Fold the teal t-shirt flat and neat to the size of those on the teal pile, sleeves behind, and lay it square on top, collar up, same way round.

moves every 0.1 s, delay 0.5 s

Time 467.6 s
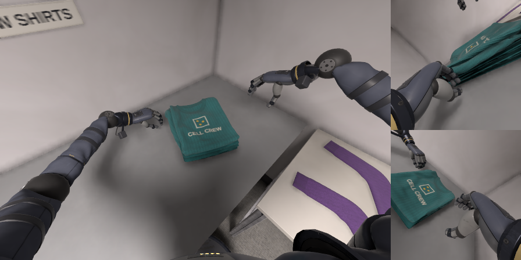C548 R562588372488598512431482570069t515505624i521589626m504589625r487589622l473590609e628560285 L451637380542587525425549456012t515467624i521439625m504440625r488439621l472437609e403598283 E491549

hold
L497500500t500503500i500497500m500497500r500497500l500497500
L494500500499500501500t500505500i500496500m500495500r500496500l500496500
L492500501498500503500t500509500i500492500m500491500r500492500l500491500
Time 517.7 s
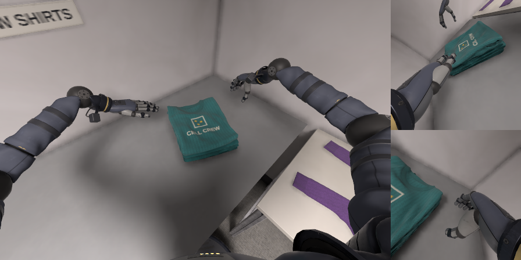C548 R551606405487599509454486587069t515505624i521589626m504589625r487589622l473590609e606568309 L435618366515599508414517451030t556396574i527356596m504347602r483355597l460377585e384580277 E491549

R507493489501499500500 L498493487500498501500
R509491487501498500500t500496500i500504500m500504500r500504500l500504498 L498491483500497501500
R511488483501497499500l499505498 L498489479499496501500
R513486480501497499500t500496500i500504500m500504500r500504500l499506498 L497488476499496501500
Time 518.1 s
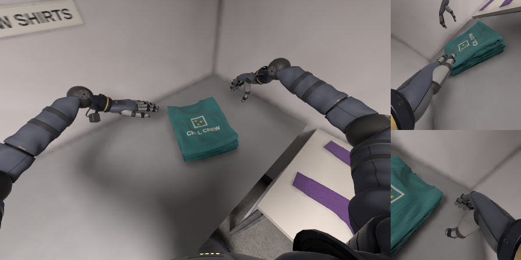C548 R551606404487599509454486588069t515505624i521589626m504589625r487589622l473592608e606568309 L435618366515599508414517451030t556396574i527356596m504347602r483355597l460377585e384580277 E491549

R514486479501497500500t500496500i500503500m500503500r500503500l499506498 L496487474499496500500
R514486479501497500500t500496500i500504500m500504500r500504500l499505498 L497487474499495500500
R514486479501497499500t500497500i500503500m500504500r500504500l500504498 L497486474499495501500
R513486480500497499500t500496500i500504500m500504500r500504500l500504498 L497487474499496501500
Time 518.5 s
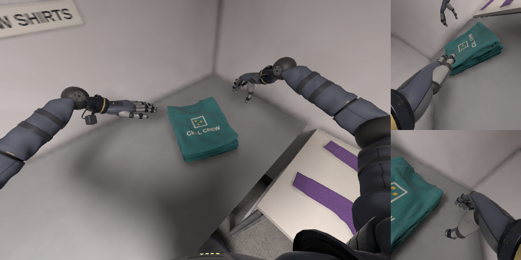C548 R553604400488599510452486586075t515502624i521592626m504592625r487593622l473591609e611567306 L434615361513599509416516448030t556396574i527356596m504347602r483355597l460377585e380579272 E491549

R513487480500497499500t500496500i500503500m500504500r501504500l500504498 L497487475499496501500
R513487479501497499500t500496500i500503500m500504500r501504500 L496487475499496501500e488486478
R514486479501497500500t500497499i500503499m500504500r500504500l500504498 L496487474499496501500e489485478
R514486479501497500500t501497499i500504499m500504500r500504500l500503498 L497487474499496501500
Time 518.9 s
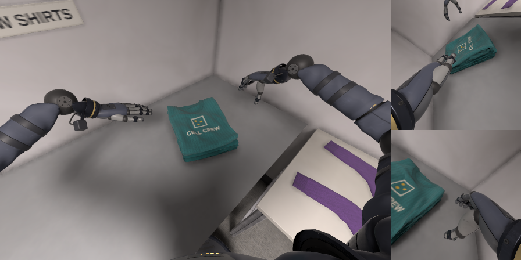C548 R560598392489599511448484584084t515497624i521597626m504596625r487597622l472596606e619564298 L433610350512599509420515442030t556396574i527356596m504347602r483355597l460377585e373575263 E491549

R512488482501497499500 L498488478499496500500
R509491486t500497500m501502500r500502500l500502499 L498491483499497500500
R507493490500499500500 L498494487499498501500
R505496493m500501500 L498496491499498501500
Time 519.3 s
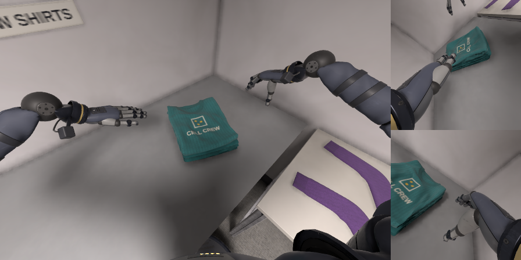C548 R566592382490599512444484581095t515492624i521602626m504601625r488602622l472601604e625561290 L431604338509599509424513437030t556396574i527356596m504347602r483355597l460377585e368570253 E491549

R503498496500499500500 L499497495499499500500
hold
hold
hold
